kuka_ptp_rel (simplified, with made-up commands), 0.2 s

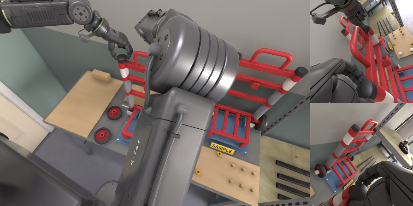R joints 130 -1 -142 77 114 -81 122, 582 -97 454, -1 0 -100, 37 -93 0, 28, tips 13 18 104, 21 58 105, 5 61 106, -9 35 48, -18 34 44. L joints 114 46 -111 95 116 -50 -16, 556 134 455, 0 0 -100, -53 85 0, 30, tips 12 -17 104, 20 -60 105, 5 -59 105, -9 -35 48, -18 -34 43. Torso joints 822. Base. Camera 162 -223 890, 50 27 -83, 47 -88 0

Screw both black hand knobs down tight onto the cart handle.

R: PTP_REL {A1 0.21, A2 0.43, A3 0.14, A4 0.79, A5 -0.83, A6 0.81, A7 -0.88}
R: GRIP(29.8)
R: SET_thumb({thumb_x 0.0, thumb_y -6.1, thumb_z 1.0})
R: SET_index({index_x 0.0, index_y 3.1, index_z 1.0})
R: SET_middle({middle_x 0.1, middle_y 4.1, middle_z 1.0})
R: SET_ring({ring_x 0.0, ring_y -1.8, ring_z 0.0})
L: PTP_REL {A1 0.59, A2 0.15, A3 -0.63, A4 0.78, A5 -1.15, A6 0.68, A7 2.59}
L: GRIP(31.2)
L: SET_thumb({thumb_x 0.0, thumb_y 5.0, thumb_z 0.0})
L: SET_index({index_x 0.0, index_y -3.1, index_z 0.1})
L: SET_middle({middle_x -0.1, middle_y -3.0, middle_z 0.2})
L: SET_ring({ring_x 0.9, ring_y 0.9, ring_z 1.0})
